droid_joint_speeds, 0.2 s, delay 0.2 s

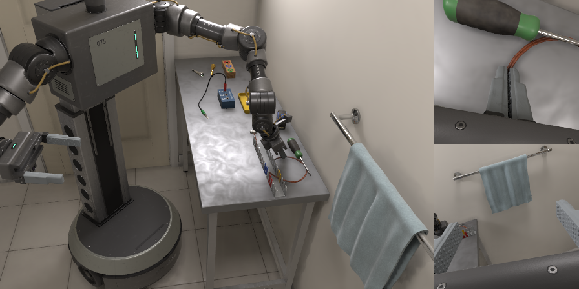R joints -1 56 50 124 -63 14 -98, 464 -443 1192, 81 58 -7, 58 -81 -1, 110. L joints 87 17 -119 72 -71 -22 22, 644 299 818, 30 40 -87, 80 -61 -1, 1. Torso joints 736. Camera 1087 -760 1742, -45 64 -62, 80 60 3

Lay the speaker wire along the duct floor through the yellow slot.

[0.00, 0.00, 0.00, 0.00, 0.00, 0.00, 0.00, 0.00, -0.02, -0.03, -0.03, -0.24, 0.10, 0.09, -0.21, 0.97, 0.000]
